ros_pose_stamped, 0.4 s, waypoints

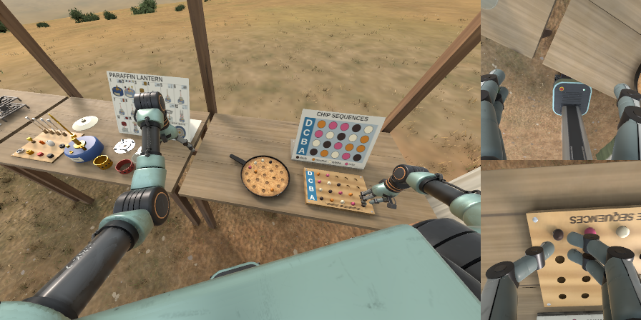R 282 -681 73, 0 0 -100, 41 91 0, 15, tips 0 -16 145, 12 15 147, -12 15 146. L 628 150 267, 0 0 -100, 0 -100 0, 126, tips 0 75 145, 12 -74 147, -12 -74 147. Base. Camera 126 -20 793, 59 -14 -79, -23 -97 0
right_pose: {position: {x: 0.2824, y: -0.6808, z: 0.0730}, orientation: {x: 0.208, y: 0.978, z: -0.001, w: 0.001}}
right_gripper: {position: 0.0147}
right_thumb: {thumb_x: 0.0000, thumb_y: -0.0164, thumb_z: 0.1450}
right_index: {index_x: 0.0115, index_y: 0.0154, index_z: 0.1465}
right_middle: {middle_x: -0.0115, middle_y: 0.0153, middle_z: 0.1463}
left_pose: {position: {x: 0.6278, y: 0.1502, z: 0.2673}, orientation: {x: -1.000, y: 0.000, z: 0.001, w: 0.001}}
left_gripper: {position: 0.1261}
left_thumb: {thumb_x: 0.0000, thumb_y: 0.0751, thumb_z: 0.1454}
left_index: {index_x: 0.0115, index_y: -0.0741, index_z: 0.1465}
left_middle: {middle_x: -0.0115, middle_y: -0.0741, middle_z: 0.1465}
base: {forward: 0.0000, left: 0.0000, turn_left: 0.000}

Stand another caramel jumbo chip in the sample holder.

right_pose: {position: {x: 0.3447, y: -0.5413, z: 0.0863}, orientation: {x: 0.208, y: 0.978, z: 0.001, w: 0.001}}
right_gripper: {position: 0.0186}
right_thumb: {thumb_x: 0.0000, thumb_y: -0.0187, thumb_z: 0.1458}
right_index: {index_x: 0.0115, index_y: 0.0176, index_z: 0.1473}
right_middle: {middle_x: -0.0115, middle_y: 0.0175, middle_z: 0.1470}
left_pose: {position: {x: 0.6281, y: 0.1503, z: 0.2671}, orientation: {x: -1.000, y: 0.000, z: 0.001, w: 0.001}}
base: {forward: 0.0002, left: 0.0001, turn_left: 0.001}
